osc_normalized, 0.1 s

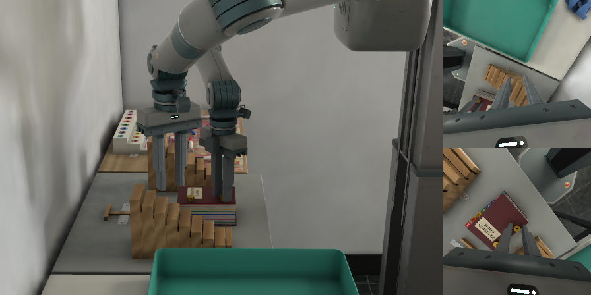R 405 50 82, 0 0 -100, -65 76 0, 27. L 519 274 211, 1 0 -100, 85 53 0, 34. Base. Camera 427 1567 760, -1 -94 -34, -100 1 1

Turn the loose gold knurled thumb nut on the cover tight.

[0.001, 0.002, -0.006, 0.001, -0.002, 0.014, 0.58, -0.001, 0.002, 0.000, 0.000, 0.000, 0.000, 0.47, 0.000, 0.000, 0.000]
